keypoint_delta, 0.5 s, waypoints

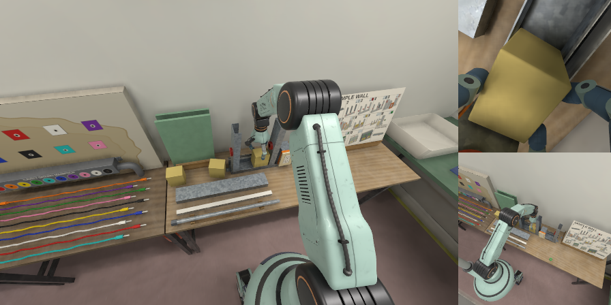R 164 661 567, 10 99 -6, -20 8 98, 61, tips 0 -53 146, 25 18 145, -25 18 145. Base. Head -12 50. Camera 759, 0 77 64, 100 0 0

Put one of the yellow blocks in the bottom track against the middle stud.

R500510499502499496500500505t500498500i502501500m498501500 B500500500
